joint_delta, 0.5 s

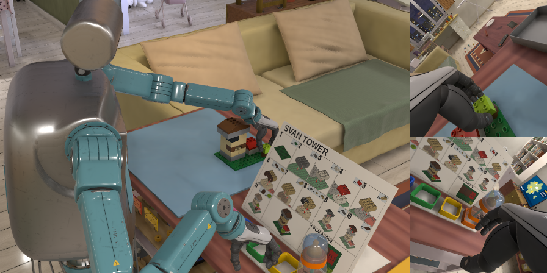R joints -2 60 -1 138 37 -78 42, 384 -321 948, 0 0 -100, 100 0 0, 57, tips 15 10 124, 21 83 125, 4 83 125. L joints 63 29 -61 55 33 -55 50, 664 317 852, 0 0 -100, -94 -33 0, 27, tips 15 -24 124, 21 -65 125, 4 -66 125. Torso joints 337. Base. Camera 22 -1228 1852, 23 84 -50, 97 -26 1

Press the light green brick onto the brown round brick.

R500500500500500500500501t500499500i500500500m500500500 L500500500501501498499513t500507500i499490500m500492500 B500500500
